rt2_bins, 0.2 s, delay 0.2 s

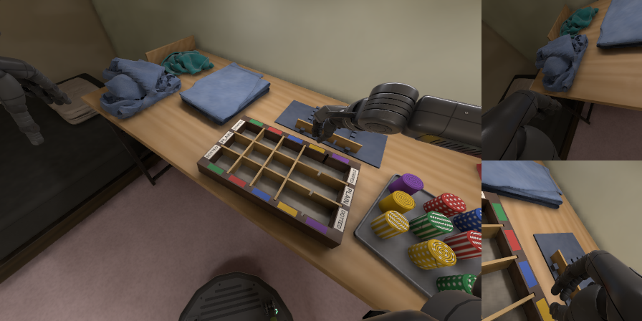R 485 -333 96, 9 -2 -100, 99 -14 9, 8, tips 15 35 124, 23 58 125, 6 58 125, -10 40 66, -22 39 60. L 497 284 236, 0 0 -100, -100 0 0, 96, tips 15 12 123, 21 -106 124, 4 -106 125, -13 -107 122, -28 -104 102. Base. Head -11 43. Camera 152 -17 470, 60 -14 -79, -19 -98 3

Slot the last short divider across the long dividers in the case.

0 136 116 128 128 127 100 233 128 128 128 128 128 128 128 128 128 128 128 128 128 128 128 128 128 128 128 128 128 0 128 128 128 128 128 128 128 128 128 128 128 128 128 128 128 128 128 128 128 128
